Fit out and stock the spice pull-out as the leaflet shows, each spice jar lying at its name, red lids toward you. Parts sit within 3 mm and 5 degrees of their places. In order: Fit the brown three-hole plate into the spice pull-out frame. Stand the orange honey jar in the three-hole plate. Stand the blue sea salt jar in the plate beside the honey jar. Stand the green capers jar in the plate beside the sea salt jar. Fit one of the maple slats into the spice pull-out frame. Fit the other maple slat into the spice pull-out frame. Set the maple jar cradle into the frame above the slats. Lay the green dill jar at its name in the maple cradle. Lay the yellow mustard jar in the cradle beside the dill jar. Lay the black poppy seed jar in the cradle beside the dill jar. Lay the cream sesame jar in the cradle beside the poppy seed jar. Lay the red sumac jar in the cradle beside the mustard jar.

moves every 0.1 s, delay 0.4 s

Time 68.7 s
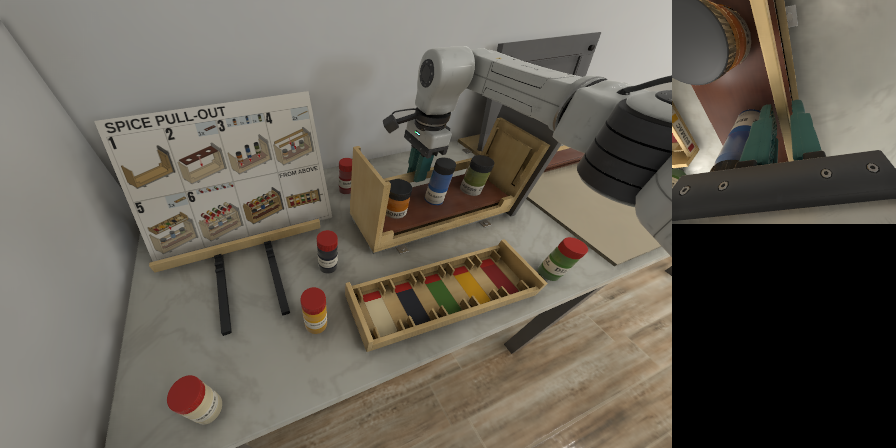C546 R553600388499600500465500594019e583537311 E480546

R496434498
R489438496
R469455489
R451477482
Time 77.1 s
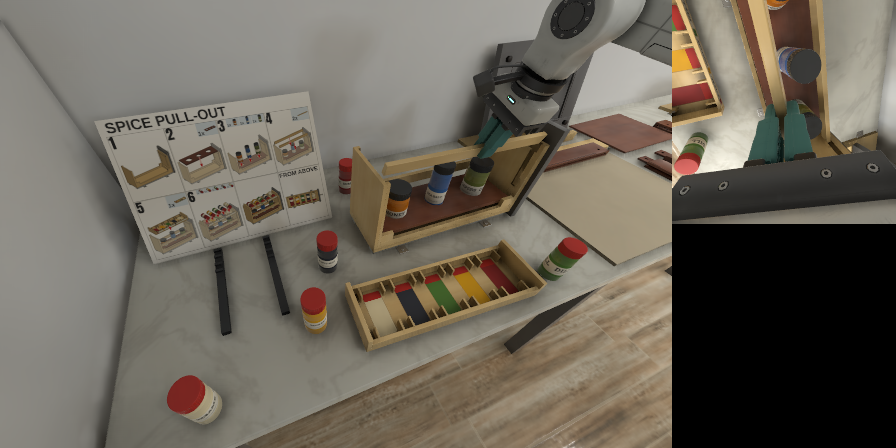C546 R575574370489597523467474591009e625529287 E480546

R499509500500500499500
R499509499
R500508499
R500505500
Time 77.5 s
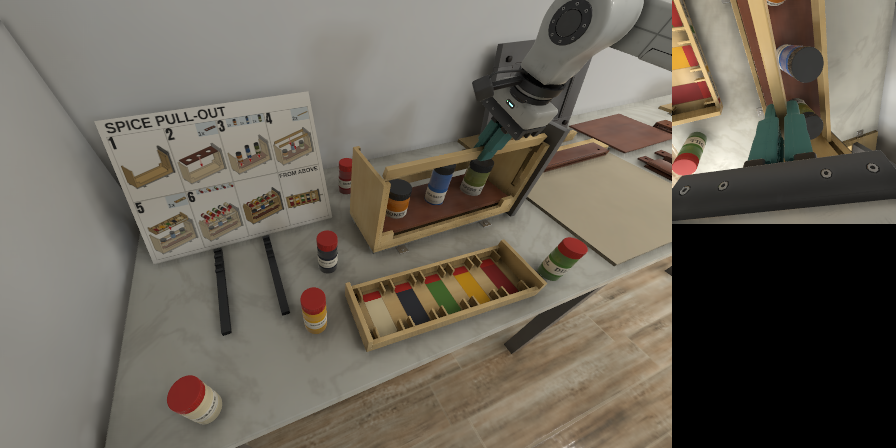C546 R576576370490597524467474591009e625529286 E480546

R500503500
R500501498498500499500
R501501497496500499500
R500501498492500497500
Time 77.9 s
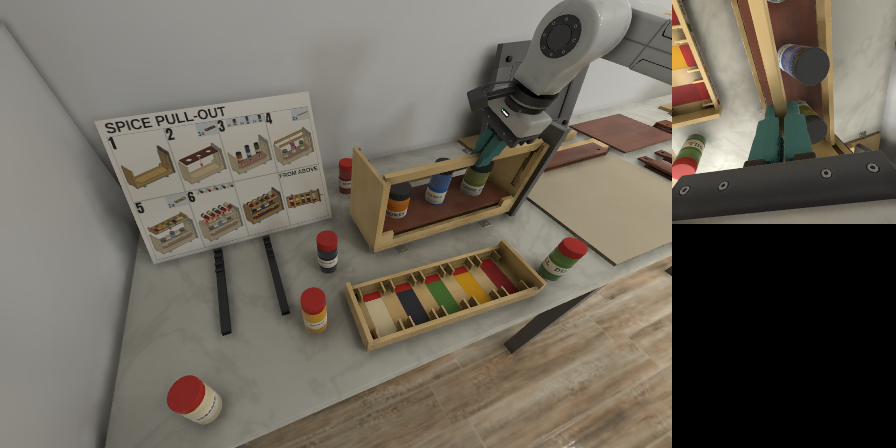C546 R576579370491597524467474591009e625531287 E480546

R500503498488500496500
R500505499485500495500
R500506499485500494500
R500504499491500496500
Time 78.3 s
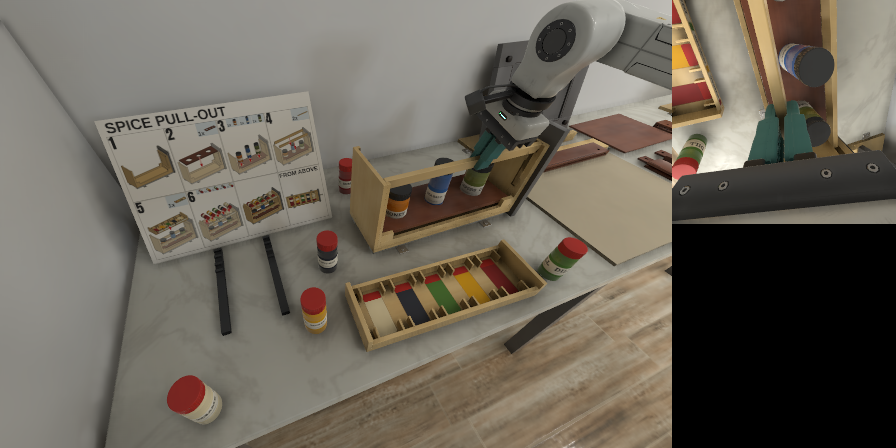C546 R576580369492597522466477591009e625531287 E480546

R500501499497500498500
hold
hold
R500510499
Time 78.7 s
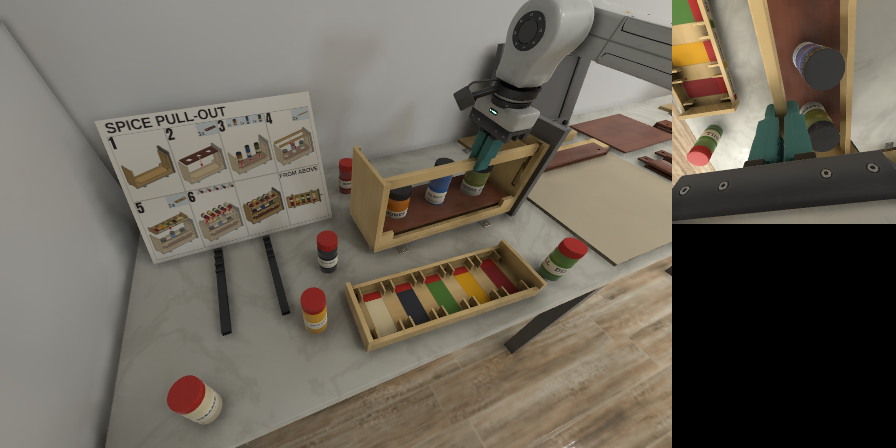C546 R576582370498600502465497594009e615528295 E480546

R500522499
R500531499
R500533499
R500533499
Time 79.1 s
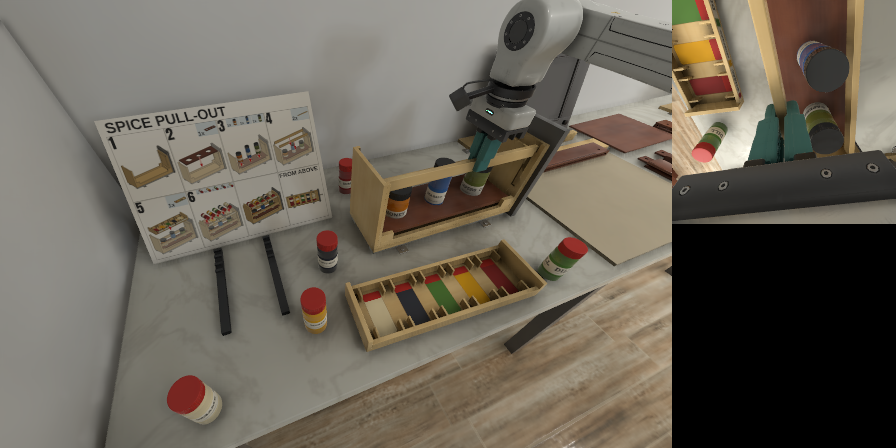C546 R576583370499600500465500594009e614528296 E480546

R500530499
R500522499
R500512499
R500506499
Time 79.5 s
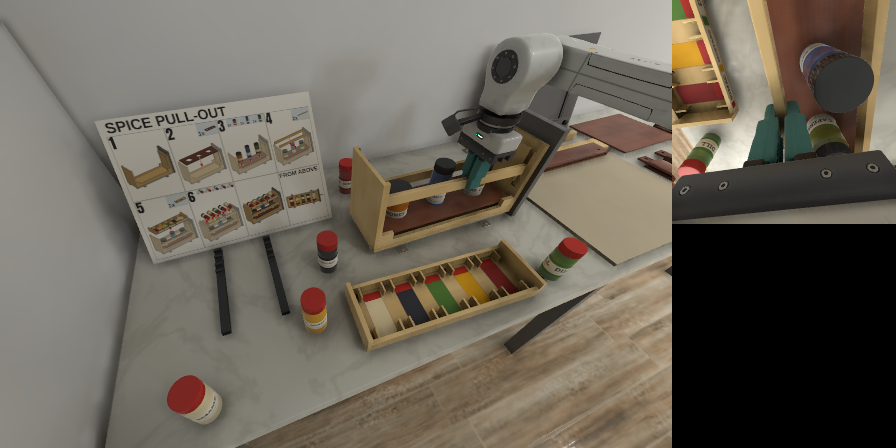C546 R576596370500600500465500594010e614534296 E480546

hold
R500501499499500501500
hold
R500500499499500501510
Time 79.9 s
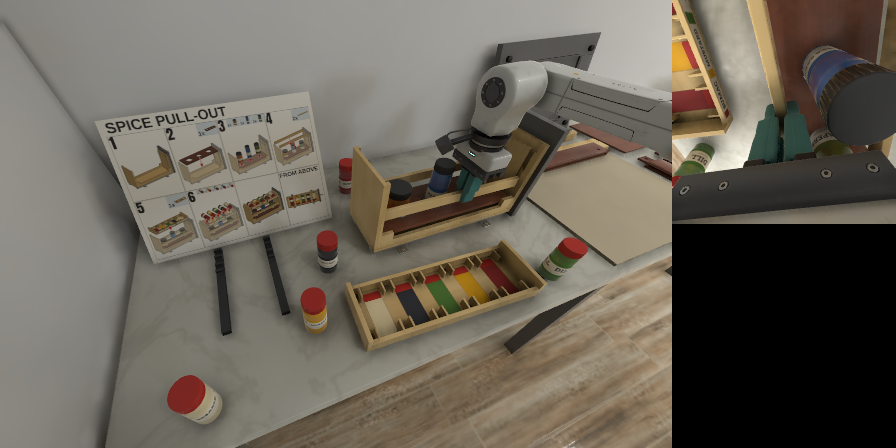C546 R576603370501600500465500594009e614539296 E480546

hold
hold
hold
hold
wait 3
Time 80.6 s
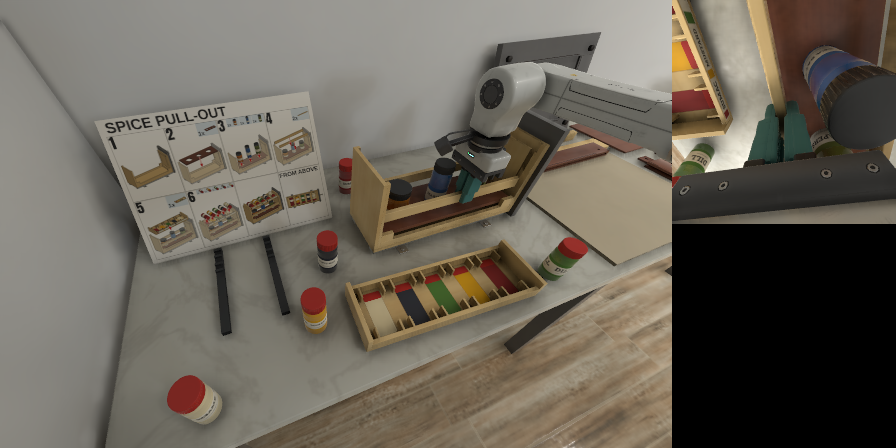C546 R576604369501600500465500594012e613539297 E480546

R500490500
R500480500
R500471501
R497470498500500500509
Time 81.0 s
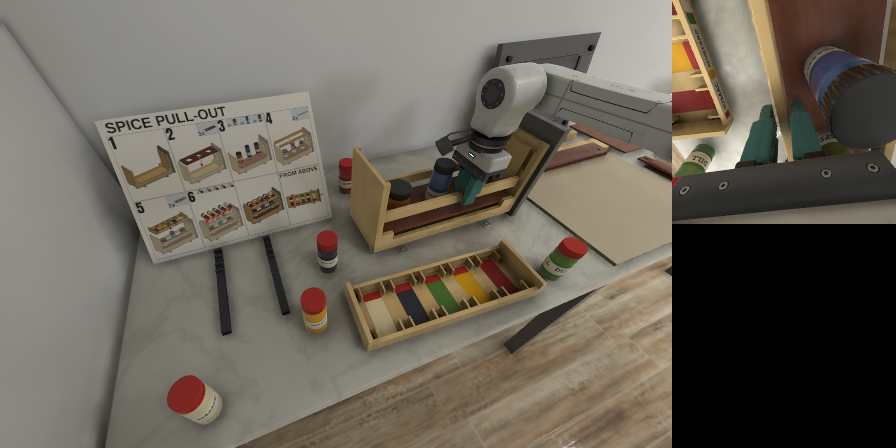C546 R576604369500600499465501594019e613539296 E480546

R489477485500501500500e507491495
R480490470500502500500e513499490
R473504459
R470513453500502500500
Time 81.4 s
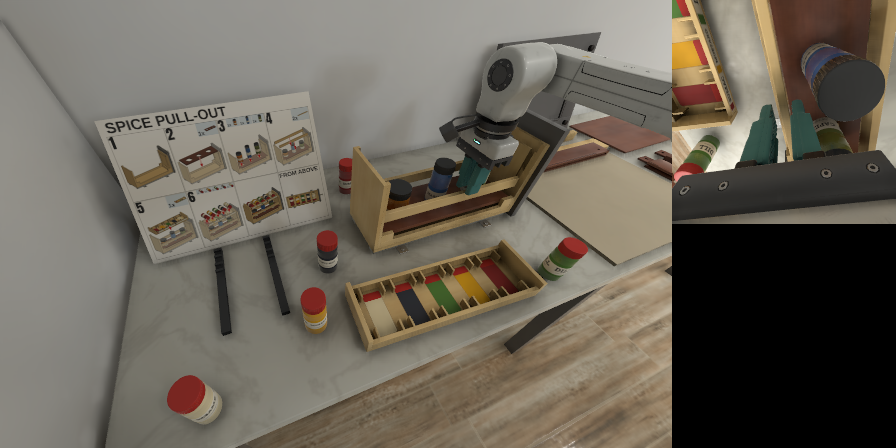C546 R576595369500600500465500594019e614535296 E480546

R469519451
R469520453500502501500
R473525459
R479528467499502501500
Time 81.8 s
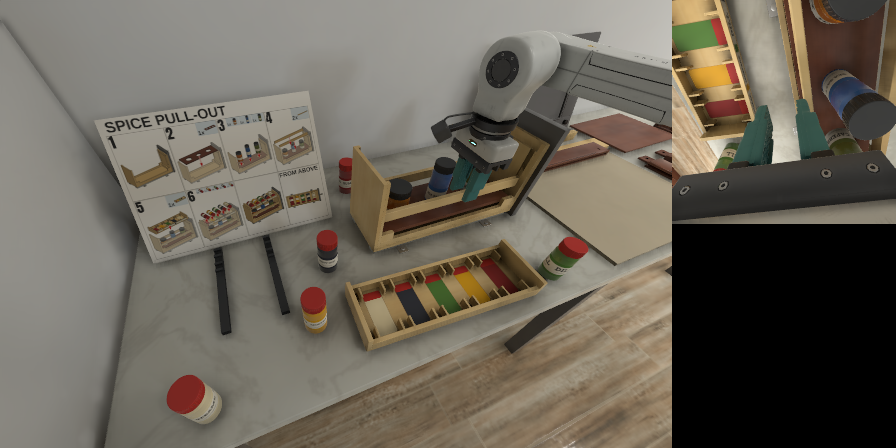C546 R567592356501600500467500594028e618533293 E480546

R488526481
R496522494
R500513499500500500500
R500504500
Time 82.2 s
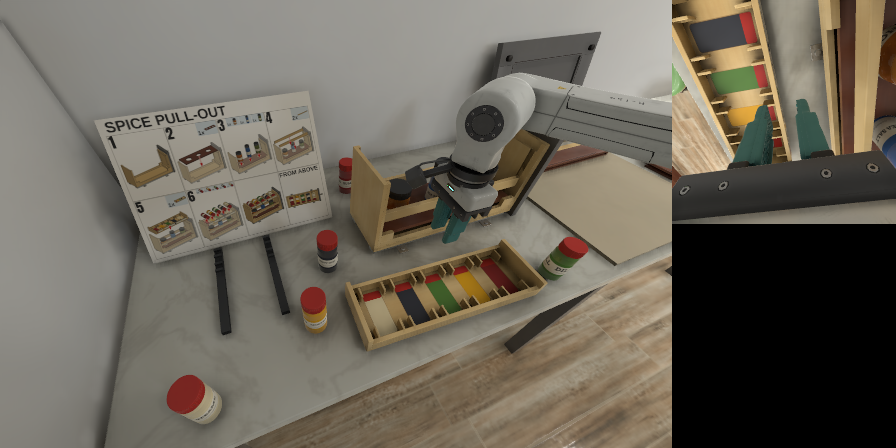C546 R555602338500600501469499595028e622538290 E480546

hold
hold
R500510500
R500521500e498514499
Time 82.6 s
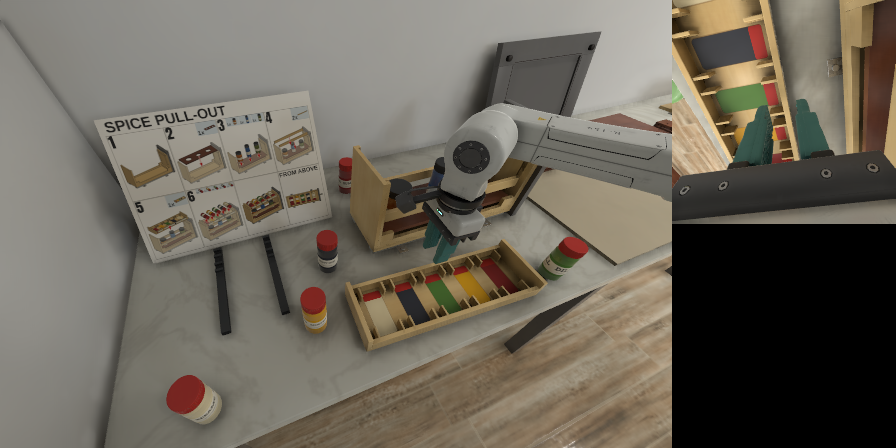C546 R553609335500600500470500596028e621543289 E480546

R500528500e498518498
R500528500e498516498
R500523500e497514499
R499516500
R500508500
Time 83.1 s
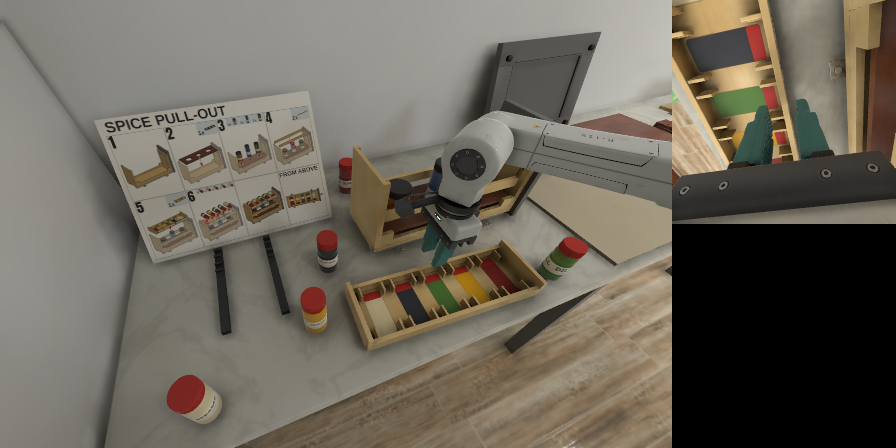C546 R553614335500600500470500595028e621546289 E480546

hold
hold
R500499499500500500472
hold
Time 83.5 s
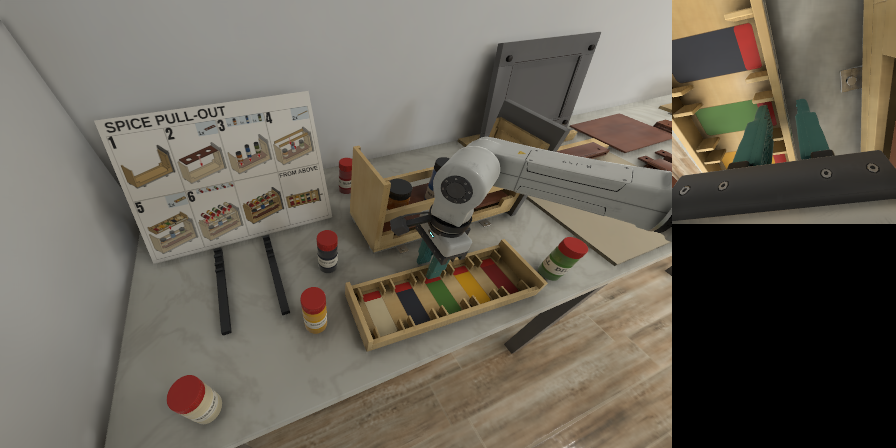C546 R553624335500600500470500595028e620552289 E480546

hold
hold
R500500500
hold
hold
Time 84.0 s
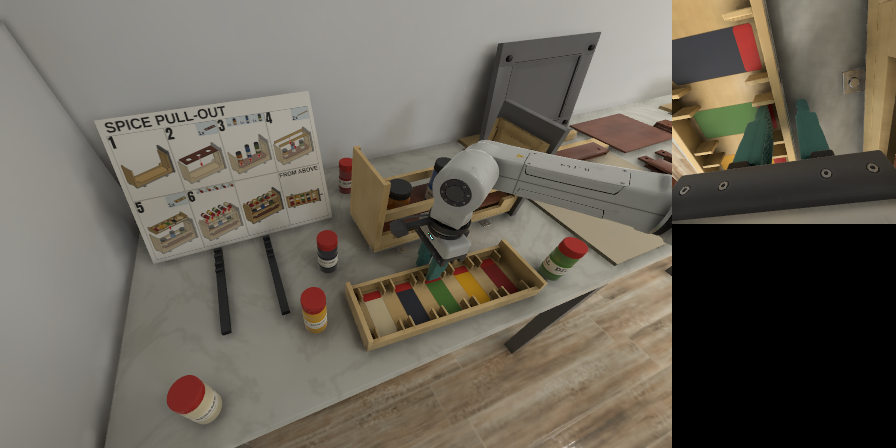C546 R553624335500600500470500595028e620552289 E480546

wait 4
R500501500
hold
hold
R500491500
R501479499
R502463496
R502451493
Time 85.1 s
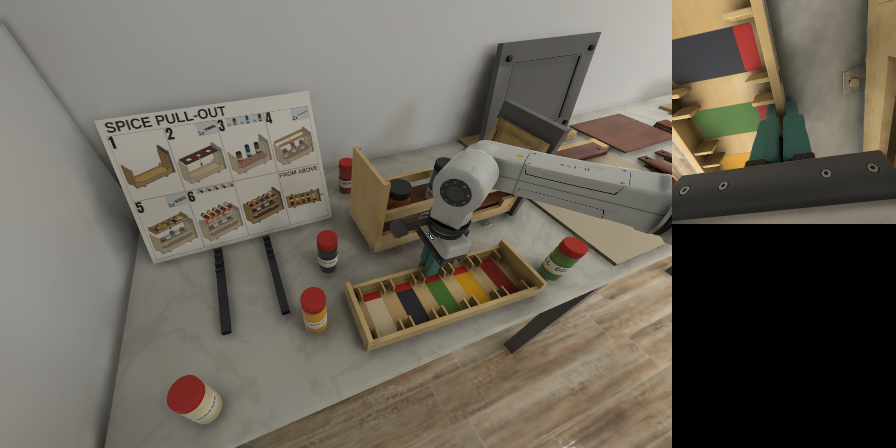C546 R553624335500600500470500595008e620552289 E480546

R503444489500501500500
R504443487500505500500
R505447487500515500500e508475494
R505453489500524500500
